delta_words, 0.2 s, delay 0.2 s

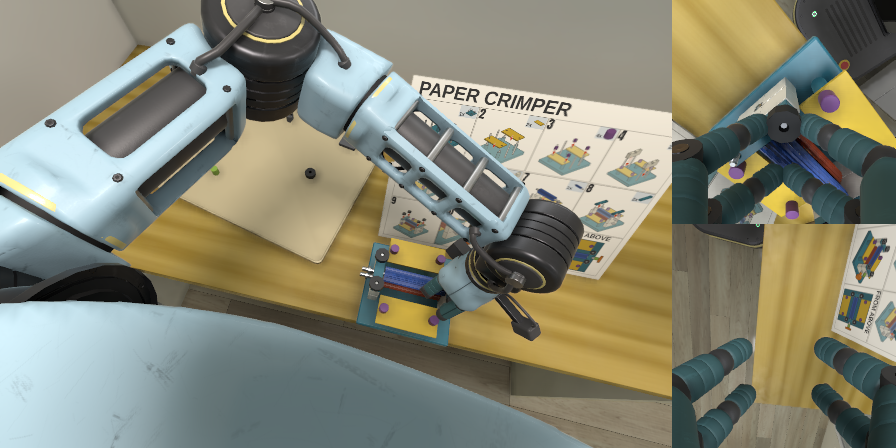R 410 298 80, 0 100 0, 9 0 100, 40, tips 19 -28 131, 19 28 131, -19 28 131, -19 -28 132. L 174 505 137, -5 100 7, -83 0 -56, 17, tips 19 16 131, 19 -17 131, -19 -7 127, -19 6 127. Base. Head 19 63. Camera 603, 0 89 45, 100 0 0

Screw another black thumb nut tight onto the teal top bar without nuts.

R right 0 close 1i500500500m500500500r500500500 L left 6 up 2 near 7 ccw 30 open 7t500505500i500496500m500496500r500505500 B500500500
